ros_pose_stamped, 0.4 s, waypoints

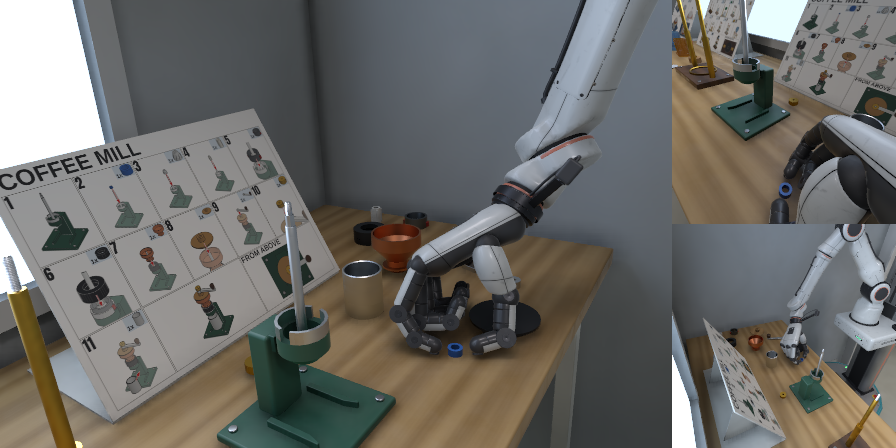R 498 72 779, -25 42 -87, 86 51 0, 16, tips 24 40 155, 24 93 156, 9 62 105, -14 57 94, -31 56 84. Base. Camera 230 577 1168, 62 -70 -35, -77 -64 -8
pose: {position: {x: 0.4984, y: 0.0720, z: 0.7789}, orientation: {x: -0.477, y: -0.842, z: -0.125, w: 0.219}}
gripper: {position: 0.0160}
thumb: {thumb_x: 0.0244, thumb_y: 0.0402, thumb_z: 0.1548}
index: {index_x: 0.0244, index_y: 0.0933, index_z: 0.1562}
middle: {middle_x: 0.0090, middle_y: 0.0619, middle_z: 0.1054}
ring: {ring_x: -0.0139, ring_y: 0.0569, ring_z: 0.0936}
little: {little_x: -0.0305, little_y: 0.0556, little_z: 0.0843}
base: {forward: 0.0000, left: 0.0000, turn_left: 0.000}

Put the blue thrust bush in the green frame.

pose: {position: {x: 0.4990, y: 0.0735, z: 0.7792}, orientation: {x: -0.477, y: -0.842, z: -0.126, w: 0.219}}
gripper: {position: 0.0077}
thumb: {thumb_x: 0.0244, thumb_y: 0.0444, thumb_z: 0.1548}
index: {index_x: 0.0255, index_y: 0.0856, index_z: 0.1563}
middle: {middle_x: 0.0089, middle_y: 0.0616, middle_z: 0.1054}
ring: {ring_x: -0.0140, ring_y: 0.0569, ring_z: 0.0934}
little: {little_x: -0.0301, little_y: 0.0552, little_z: 0.0844}
